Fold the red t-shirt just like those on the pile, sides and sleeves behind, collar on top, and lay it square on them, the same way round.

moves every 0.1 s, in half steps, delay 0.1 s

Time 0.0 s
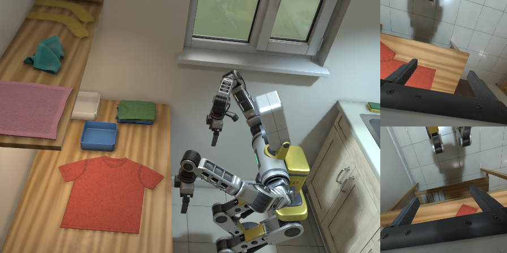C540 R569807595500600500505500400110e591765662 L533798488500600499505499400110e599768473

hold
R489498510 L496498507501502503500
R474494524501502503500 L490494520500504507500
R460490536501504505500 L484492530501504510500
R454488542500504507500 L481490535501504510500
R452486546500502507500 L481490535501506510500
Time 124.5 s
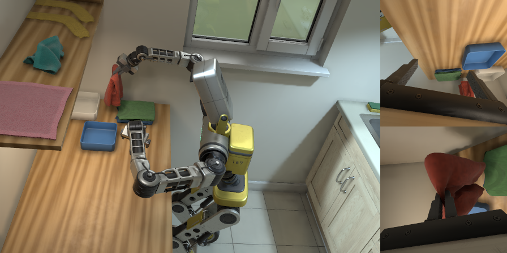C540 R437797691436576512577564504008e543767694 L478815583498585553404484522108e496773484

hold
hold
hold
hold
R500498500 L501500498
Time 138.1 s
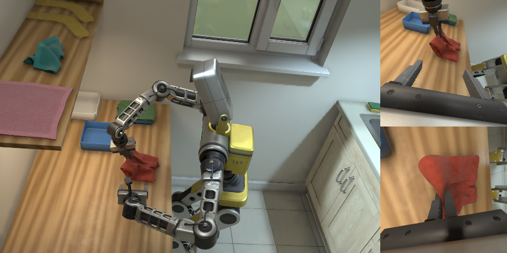C540 R471845582529594518595469504007e500771624 L483821519496547588600500505090e551785443

R479528499
R479528499
R479528499501500503500
R480526498
R482524499
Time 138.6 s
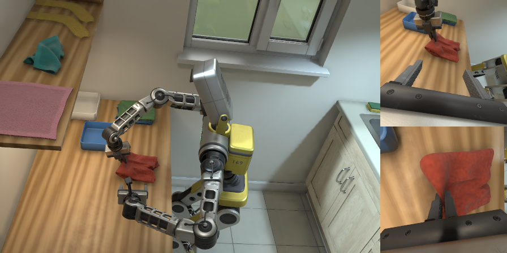C540 R465853582528594517596471504007e499778619 L483821519496547588600500505090e551785443

R482522499499500502500
R483520501
R490512501501500503500
hold
R500500500
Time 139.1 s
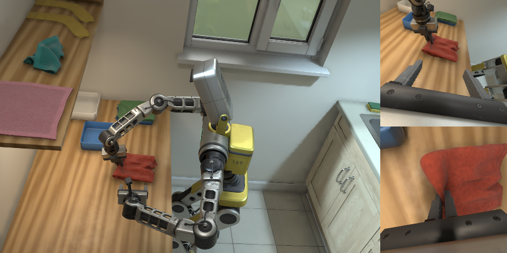C540 R462857582526595517596472504007e499782617 L483821519496547588600500505090e551785443

hold
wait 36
R498502499499500502507
R498502499500500504515
R496500500499500506500
R493498500499500509506
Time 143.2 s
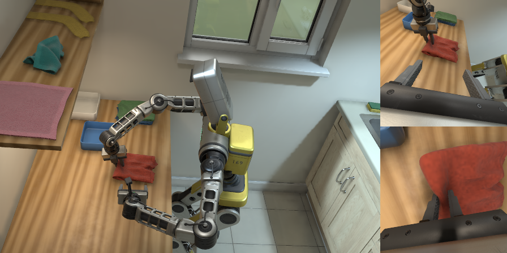C540 R461858582524595517597475504022e499781618 L483821519496547588600500505090e551785443

R491496499500500512500
R488492500500500512500
R484488500499500513500
R479486499499500513504
R479482499501500514500
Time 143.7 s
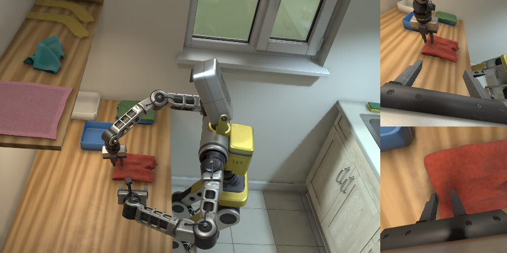C540 R458856582514598516599485505032e499777620 L483821519496547588600500505090e551785443

R482478499501500514504
R488470500499500513500
R491462499499500513506
R497452501498500511500
R505444499499500506504
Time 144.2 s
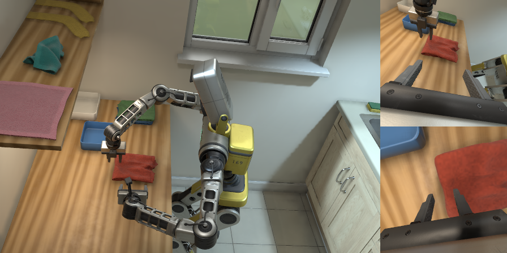C540 R454848581501599516600498505042e500768623 L483821519496547588600500505090e551785443

R512440500
R516446500
R511466502
hold
hold
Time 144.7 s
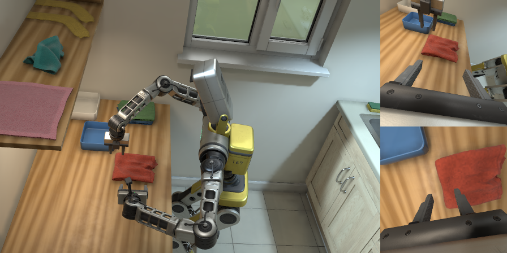C540 R457836582500599516600500505046e502761625 L483821519496547588600500505090e551785443

hold
R501504505503500499500 L489508510498500499497
R503506511505500499500 L479516523495500497500
R501508514507500497500 L473520530492500498495
R501506514507500497500 L470522531494500499491
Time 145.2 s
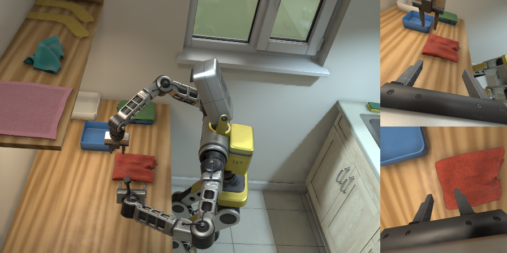C540 R457836583500598518600499504046e502762625 L480823522497549587600499504082e546787444

R500508516507500497500 L471524534494500499500
R501510517507498497500 L471524536493500496495e450504514
R501512517509498496500 L472526539493500496500e448502517
R502512515509500496500 L471526541492500498495
R502512513507500497500 L473528542490500497500
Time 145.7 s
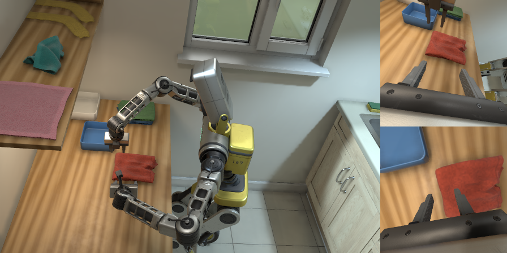C540 R457839587503597525600495505046e502763624 L472830531499554584600496504068e532789449

R499510513507500497500 L474526543490500497495
R499512513509500496500 L474528543492500498500
R501514510509500496500 L476528544492500498495
R502514508507500497500 L479528546493500496500
R501516510505500496500 L481528547493500496497
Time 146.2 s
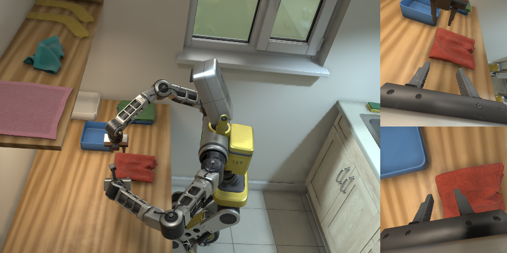C540 R457842591506595532600492504046e501766622 L465837543501560580600493504058e519791456

R499516509505498496500 L482528545493500496500
R500516507504498498500 L485526545496500495497
R501516505504500498500e496518500 L487526546496500495500
R499516506504500498500e495524501 L488526544496500495497
R499516506504500498500e496522500 L489524542495500497500
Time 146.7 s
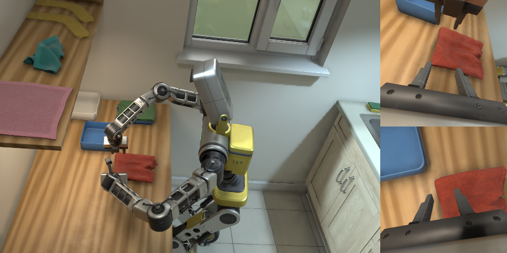C540 R458846593509593535599489505046e500771621 L461844555504564577599489504049e508793465

R500516504504500498500e497522501 L490524540495500497497
R501514503504500498500 L492520537
R498514503 L494518534498500496500
R499508502 L498510520
L499504506
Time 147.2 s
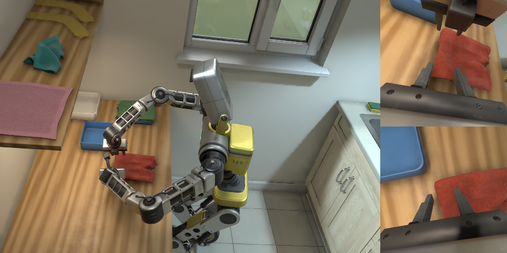C540 R457850594511592538599487504046e499775621 L459849565506566575599486504046e502795473

hold
hold
R500502500501500498500 L499500502
R500508500 L499506502
R501516503 L499512502
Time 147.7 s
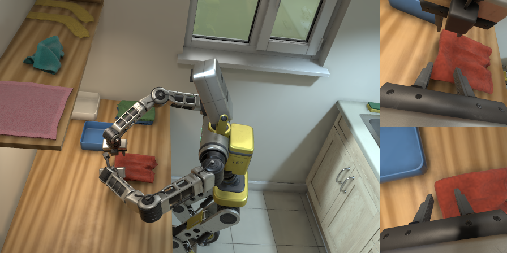C540 R457851594511592538599486504046e499776620 L459850566506566575599486504046e502795473

R500522504 L499514502
R500524504 L497514501
R499524502 L498516499
R499524502 L498516499
R500524504 L497516501
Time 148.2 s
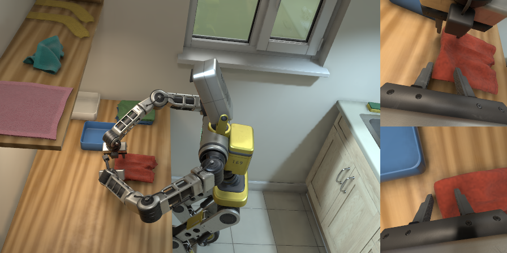C540 R457857595511592538599486504046e499779620 L458854566506566575599486504046e502797474

R500524504 L497516501
R500524504 L498516499
R501524503500498500500 L498514499
R501522503 L498514499500498500500
R499520502 L498512499
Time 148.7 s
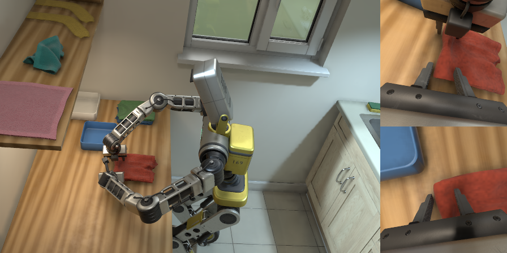C540 R457861595511592539599486505046e499782620 L458858566506566575599486505046e502800475

R498516499
R498512499 L497504501
R499510497 L499504502
R498508496 L499504502
hold
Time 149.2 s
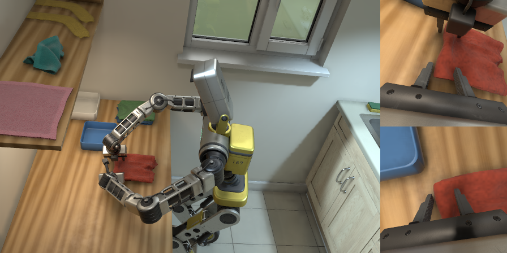C540 R457861595511591539599486504046e499783619 L458859566506566575599486505046e502800475

L499502502
R498506496
L499504502
L499504502
hold
L499502502
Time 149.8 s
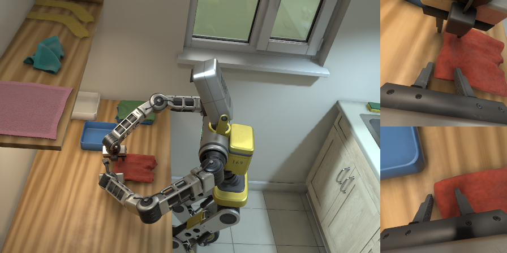C540 R457861595511591539599486505047e499783619 L458859566506566575599486505046e501800475

hold
L499502502
L499502502
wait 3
L499502502
L499504502
hold
hold
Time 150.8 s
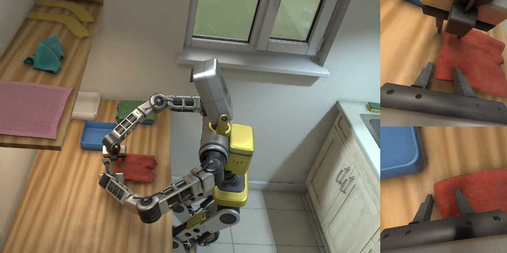C540 R457861595511591539599486505047e499783619 L458860567506566575599486505046e501801476

R500508500 L500504504
L500508504
hold
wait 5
L499506502
R498508499500500500496 L499506502499500502497
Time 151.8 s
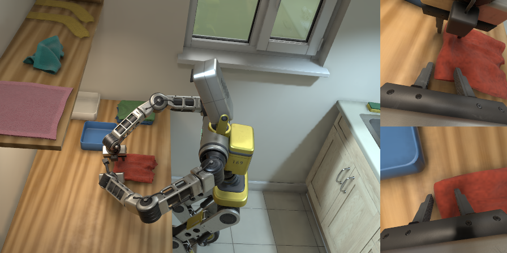C540 R457861595511591539599486505047e499782619 L458860567506566575599486505046e501801476

R501508498
R503508499497500501496 L502504501
R503506499497500501500 L504504500
R503506499499500502495 L504504500
R504508500 L504504500500500500490
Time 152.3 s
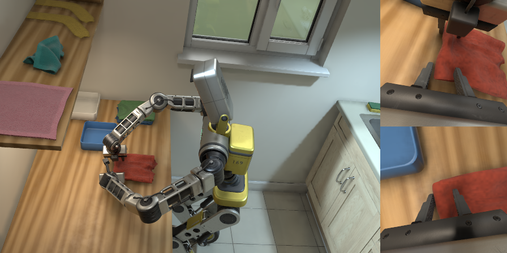C540 R458861595512592538599485505036e499782619 L458860567505566575599487505045e501801476

R504508500500500500496 L504504500500500500489
L504506500
R503508499499500502496 L504506500498500499495
R504506500
R504508500500500500496 L503506499498500499496
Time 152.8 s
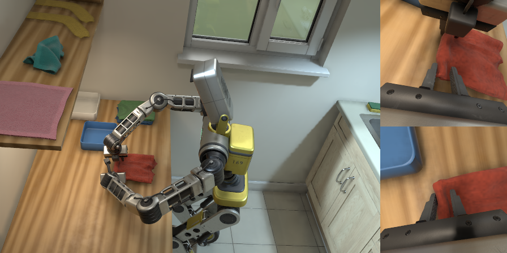C540 R458861595511592539599486505028e499781620 L459860567505566575599486505028e502801475

R504508500 L504506500
R504508500500500500496 L504506500500500500496
R505506499 L504506500
R504506500497500501495 L505506499499500502495
R504508500
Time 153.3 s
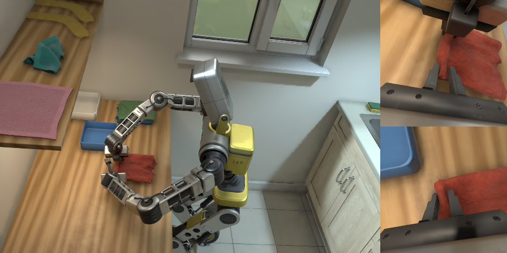C540 R459861595511591539599486505018e499780621 L460860568505566575599486505018e502800475

R504508500500500500495 L505506499498500499495
R505506499 L507506500
R507506500500500500495 L507506500498502499495
L507506500
R506506501498500499495 L507506500498500499494
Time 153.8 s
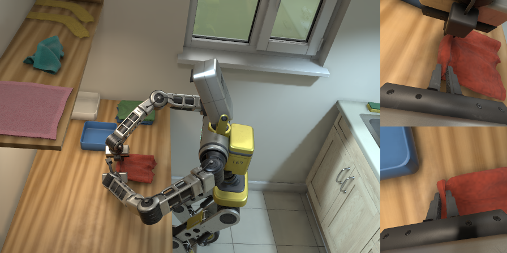C540 R461861595511591539599486505012e499780622 L461860568505566575599487505012e502800474

L506506501498500499494
R504508500
L503508502
hold
R503508502
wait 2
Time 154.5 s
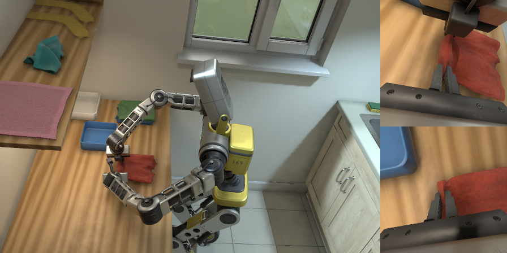C540 R461861595511592538599486505009e499779622 L462860568505566575599487505008e502800474

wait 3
R506498501500500500500 L505496499
R508486502 L510484499
R508478502 L510476499499502502500
R506472501501502503500 L507472500
R507470500 L508470498
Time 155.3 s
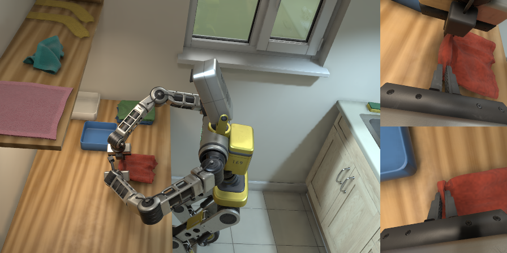C540 R463857595510592538599487505008e499775624 L464855568505566575599487504007e503797472

R509468501499500502500 L510468499
R511468502499500502500 L512468500499500502500
R511466502 L511468502
R513466501501500503500 L512466503501500503500
R513466501 L513464501501500503500
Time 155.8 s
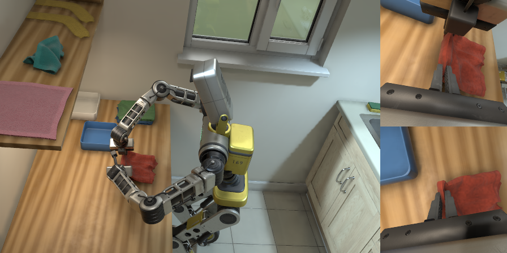C540 R465848596508592538599489505008e500768628 L467847568504567574599489505007e504793470

R513466501501500503500 L513464501500500504500
R515464502 L515466502
R515464502499500502500 L517464503501502503500
R515464502499500502500 L515462502
R515464502501500503500 L515464502501500503500
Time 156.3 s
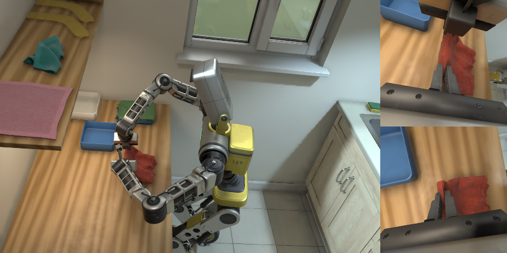C540 R469838596506592538599491505008e503761631 L471837568503567574600491504007e506788467

R517462503501500503500 L514464504500500504500
R519462504500502504500e505484510 L517462503e506472494
R519462504e515468514 L519462504501500503500e506472494
R519464504500500504500e517464510 L519462504500500504500e509478493
R519462504 L521462503
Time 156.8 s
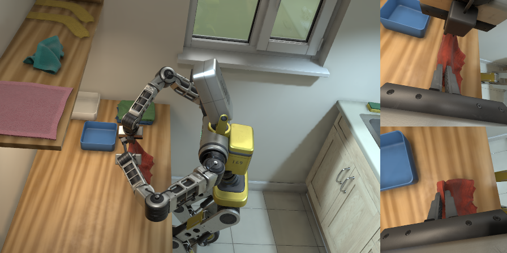C540 R474828597503592538600495504008e506752635 L475827569500567574600495504007e508782465

R519464504501500503500 L520464505500500504500
R517464503500500504500 L517464506
R517464503 L516462505501500503500
R516464505501500503500 L514462504500500504500
R510464506501500503500 L511464504
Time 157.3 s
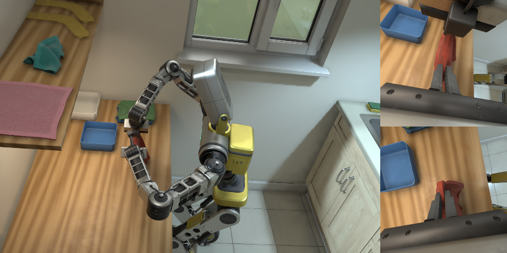C540 R479818598500593538600498505008e511746638 L480817570498567574600498504007e510777464

R509462505500500504500 L508464507500500504500
R506464506500500504500 L507464509
R505464508500500504500 L505464508500500504500
R504466509 L505466508
R504466509501500503500 L504466509500500504500
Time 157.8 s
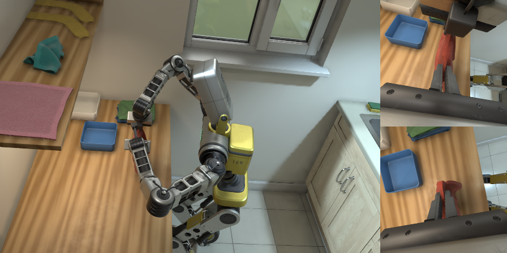C540 R480810600497593538600502505008e514742641 L481808572496567574600502505007e510774464

R502468508500500504500 L503468511
R501468510500500504500 L501468510501500503500
R501470510500502504500 L501468510500500504500
R501470510 L501470510500500504500e498476511
R501472510501500503500 L501472510501500503500
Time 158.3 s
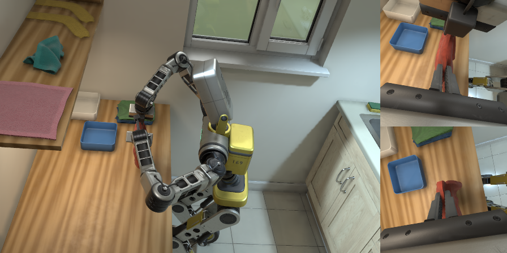C540 R481800603494593537600505504008e519737644 L482799575493567574600505505007e509768467

R499474509 L499476509501500503500
R500484504501500503500 L499484506
hold
hold
hold
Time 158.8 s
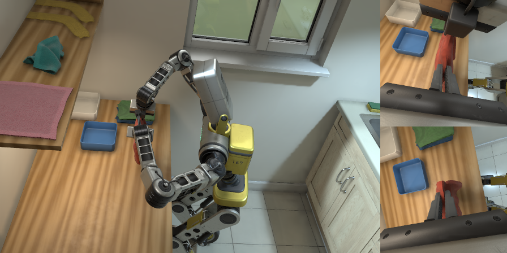C540 R481797604492592538600507504008e520736645 L482795576492567574600507505007e509766468

hold
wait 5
B500500497
B500500487
B500500471
R501500503 B500500454
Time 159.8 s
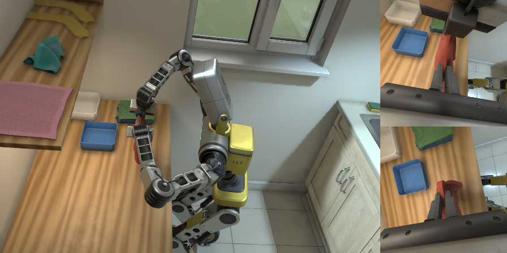C540 R481797606493592538600507502008e523736647 L482795578494567574600506502007e505766471

R500500504 L501500503 B500500441
L501500503500502500500 B500500434
B500500432
B500500435
B500500443
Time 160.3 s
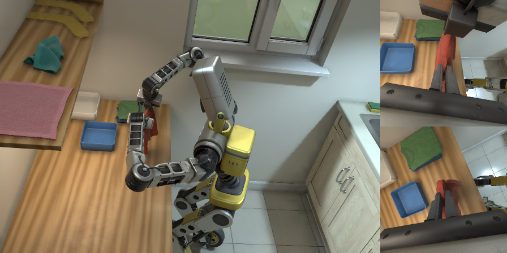C540 R492797628502592538598507479008e543736659 L486795601512567573598506479007e483766491

B500500456
B500500472
L499500497 B500500488
R499500497
L499500497
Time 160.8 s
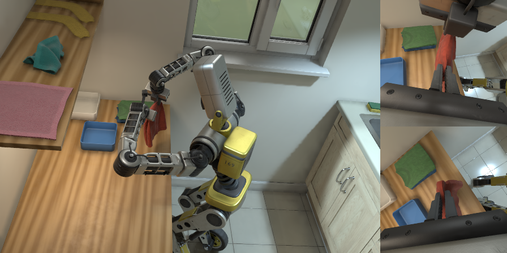C540 R499797638506592538595507468008e551736662 L490795611520567571594506468007e476766500

hold
hold
hold
hold
hold
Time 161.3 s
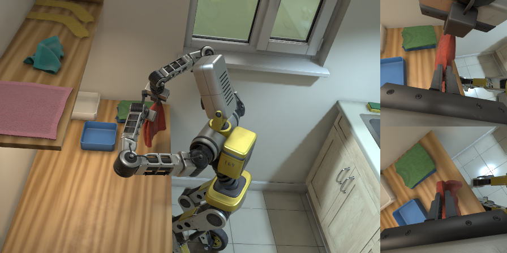C540 R499797637506592538595507468008e551736662 L490795611520567571594506468007e476767500

hold
hold
hold
hold
R491498511501498503500 L494498510501498503500
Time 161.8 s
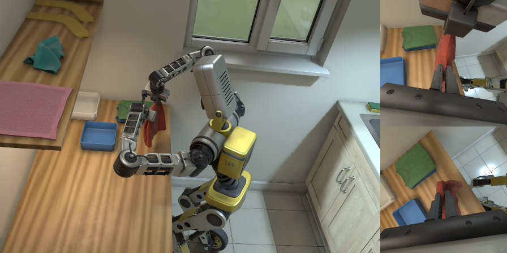C540 R499797637506592538595507468008e551736662 L490796611520567571594506468007e476767500

R483496520501498505500 L486496520501496505500
R479496527500496507500 L482496526500496507500
R478494529500496507500 L481496528502496508500
R477494531502496508500 L481494528502496508500
R475496530502496508500 L479494527503496507500
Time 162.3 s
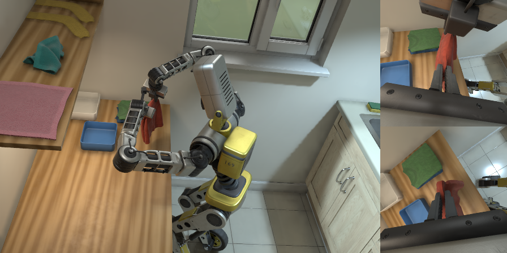C540 R494796644499592539595513472008e552737665 L486794617513567573595513471007e475764506

R474496531502496508500 L480496530502496508500
R473496533502496508500 L479498532502494508500
R473496533502494508500 L479496532502494508500
R473496533502494508500 L477496531502494508500
R472494535504494509500 L476496532504494509500
